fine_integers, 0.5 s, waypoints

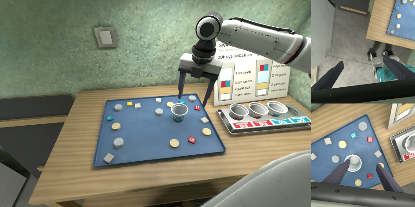R 445 -364 128, 0 0 -100, -83 -56 0, 87. L 341 278 426, 0 0 -100, 0 -100 0, 128. Base. Head -28 43. Camera 143 -39 493, 65 -34 -68, -47 -88 0
44493,-36351,12805,-27778,14665,-24,8691,34149,27841,42594,31414,24,25,12800,0,0,0,-4890,7510

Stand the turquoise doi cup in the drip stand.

46643,-32737,10005,-27831,14732,-21,8691,34230,27783,42535,31409,23,19,12800,-2,3,-3,-4879,7508
